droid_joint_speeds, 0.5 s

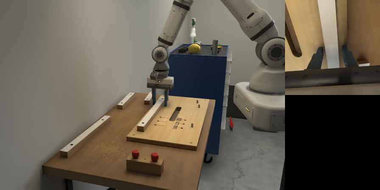R joints 9 36 121 0 23 -84, 497 -72 32, 0 0 -100, 96 -26 0, 42. Torso joints 591. Base. Camera 520 1109 439, 5 -95 -30, -100 -5 0

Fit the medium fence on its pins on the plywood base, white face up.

[-0.01, -0.07, 0.00, 0.00, 0.07, 0.01, 0.58, 0.000, 0.000, 0.000, 0.000]
